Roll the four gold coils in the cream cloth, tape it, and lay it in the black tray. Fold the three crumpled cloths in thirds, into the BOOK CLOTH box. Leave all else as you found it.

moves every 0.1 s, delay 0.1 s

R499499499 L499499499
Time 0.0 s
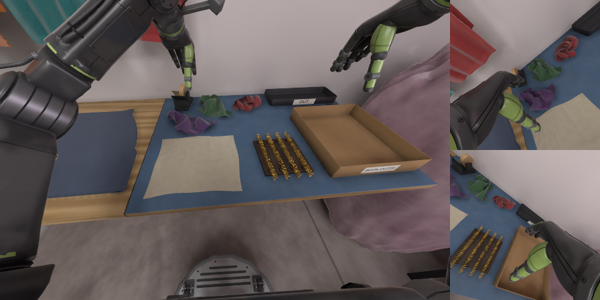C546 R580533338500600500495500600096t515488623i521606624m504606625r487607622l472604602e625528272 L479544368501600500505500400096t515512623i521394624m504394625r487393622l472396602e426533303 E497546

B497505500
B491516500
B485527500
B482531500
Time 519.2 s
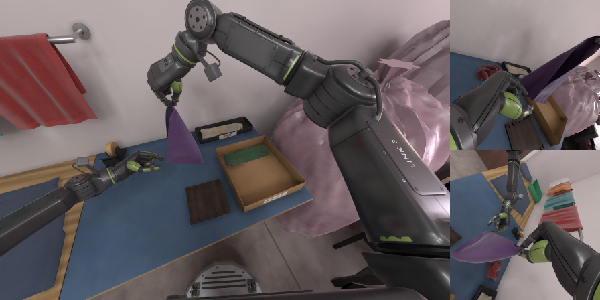C546 R467556351483591538409500460000t516539625i517554626m506545563r490543556l478542551e558533311 L444608337598521506506499400012t515472624i515434625m506456574r490460567l478461559e377581240 E497546

L502498499500500501500t500499500i500503500r500500499
L504498500500500502500t500493499i501508498m500500499r500500498l501500499
L506497500499499503500t500498500i500503499m499500500r500500499l501500500e500500502
L508497500499498504500t501492498i501508498m500500498r500500498l500500499e499498502
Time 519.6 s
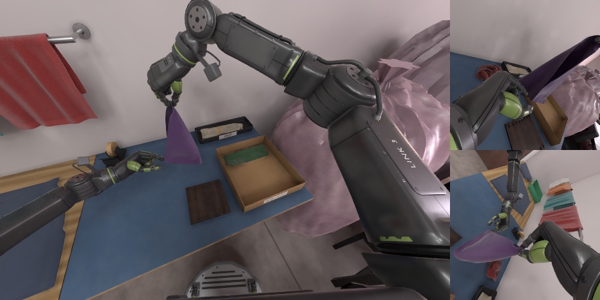C546 R467556351483591538409500460000t516539625i517554626m506545563r490543556l478542551e558533311 L444608337597522506506499400009t515470624i515437625m506456574r490460566l478461559e377580240 E497546

L509497500498499505500t500501500i500499500m500500501r500500501l500500501e498494503
L509497500498499505500t500496499i500504499m500500499r500500499l500500499e499494505
L509497501499499505500t499504502i499494502m500500501r500500501l500500501e499494505
L509497501499498505500e498492505
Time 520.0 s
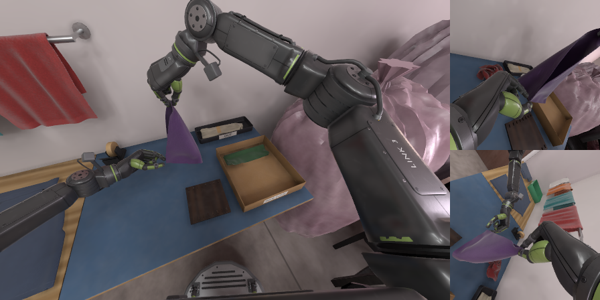C546 R467555351483591538409500460000t516539625i517554626m506545563r490543556l478542551e558533311 L447608338595529507508497400003t515467623i516441624m506456574r490460565l479461559e377578241 E497546

L509496501498498505500t500504501
L508496500498499504500
L506497500499499503500
L505498499
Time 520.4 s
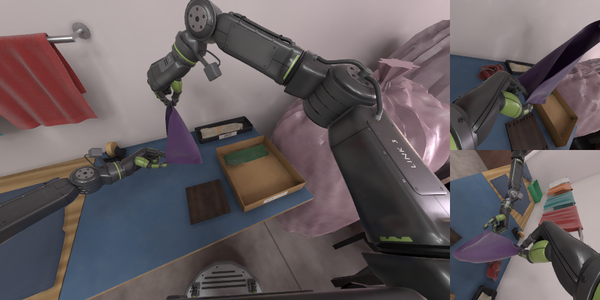C546 R467555351483591538408500460000t516539625i517554626m506545563r490543556l478542551e558533311 L451607338593535509511495401009t515470624i515437626m506456574r490460566l478461559e376574244 E497546

hold
L502498499500500501500
hold
hold
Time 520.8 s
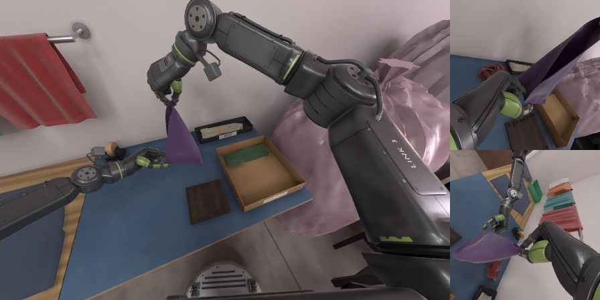C546 R467555351483591538408500460000t516539625i517554626m506545563r490543556l478542551e558533311 L452607338592537509512495401009t515470624i515436626m506456574r490460566l478461559e375572245 E497546

hold
hold
hold
hold
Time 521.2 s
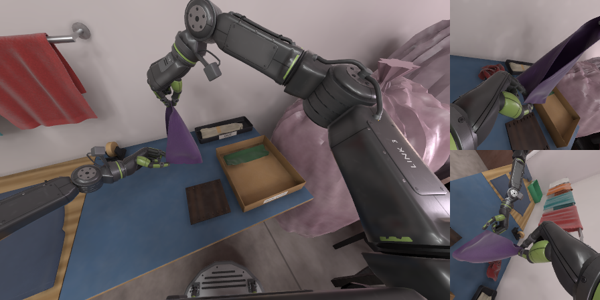C546 R467555351483591538409500460000t516539625i517554626m506545563r490543556l478542551e558533311 L452607338592537509512495401009t515470624i515436626m506456574r490460566l478461559e375572245 E497546

hold
Lt500495500i501506500
hold
Lt500495500i501507500
Lt500496500i501506500
Lt500496500i501506500
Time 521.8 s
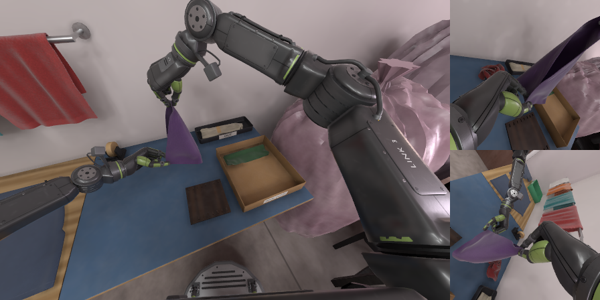C546 R467555351483591538409500460000t516539625i517554626m506545563r490543556l478542551e558533311 L452607338592537509512495401002t515466624i516442626m506456574r490460566l478461559e375572245 E497546

Lt500496500i501507499
Lt500495500i501507498
Lt500495500
Lt500494499
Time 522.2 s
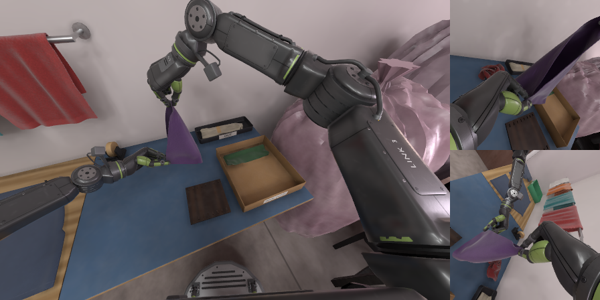C546 R467555351483591538408500460000t516539625i517554626m506545563r490543556l478542551e558533311 L452607338592537509512495401000t515463625i517447626m506456574r490460566l478461559e375572245 E497546

Lt500494498i500506498
Lt501488496i501513496m500500498r500500498l501500498
Lt502482493i503519493m500500497r500500497
Lt502480492i503520492m500500497l501500497
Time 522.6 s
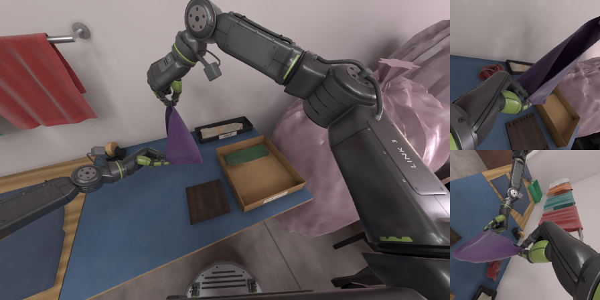C546 R467555351483591538408500460000t516539625i517554626m506545563r490543556l478542551e558533311 L452607338592537509512495401000t515462625i516448626m506456574r490460565l479461559e375572245 E497546

Lm500500497r500500497
Lt502479492i503519492m500500497r500500497l500500498
Lt501477492m500500497r500500497l500500498
Lm500500497r500500497l500499498
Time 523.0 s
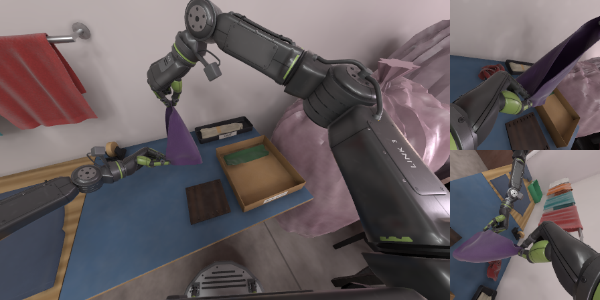C546 R467555351483591538408500460000t516539625i517554626m506545563r490543556l478542551e558533311 L452607338592537509512495401000t516463625i519450625m506456569r490460562l479461556e375572245 E497546

Lm500500497l501499498
Lm500500497r500499497l500499498
Li503520491m500500497l500499498
hold
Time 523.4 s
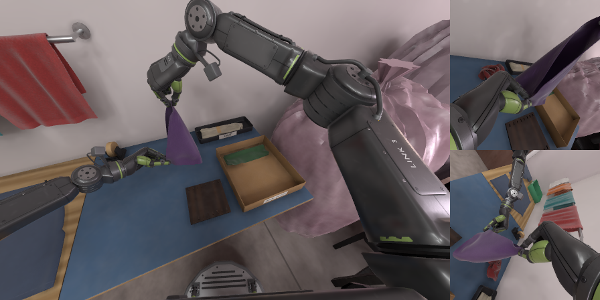C546 R467555351483591538408500460000t516539625i517554626m506545563r490543556l478542551e558533311 L452607338592537509512495401000t515462625i518449626m506456566r491460559l479460553e375572245 E497546

Lm500499498r499499499l500499499
Ll500499499
Lr499499499
Lr500498499
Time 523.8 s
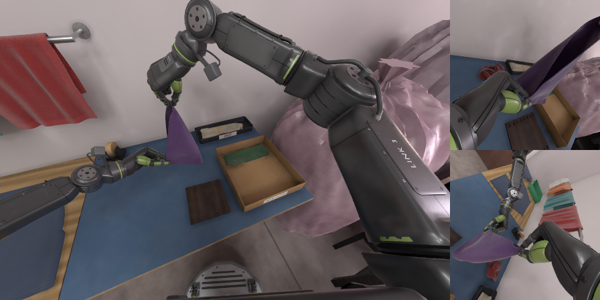C546 R467555351483591538409500460000t516539625i517554626m506545563r490543556l478542551e558533311 L452607338592537509512495401000t515461625i516448626m506455563r490459557l478458551e375572245 E497546

hold
hold
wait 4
R502499499
R504498500500501500500 L502497500500500501500
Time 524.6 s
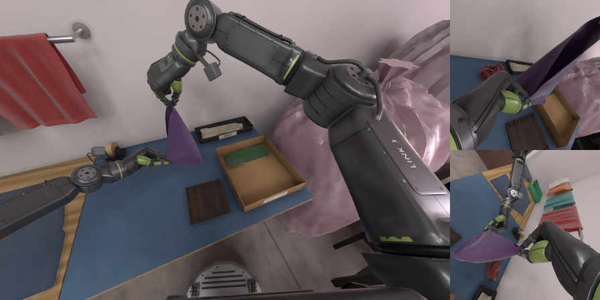C546 R467555351483591538409500460000t516539625i517554626m506545563r490543556l478542551e558533311 L452607338592537509512495401000t515461625i516448626m506455563r490457556l478458551e375572245 E497546

R507498501500502500500 L503496500500501502500
R509498501500503501500 L505494501501502502500
R511497502499504502500 L506493501501502502500
R514497503499505502500 L507492502500503503500
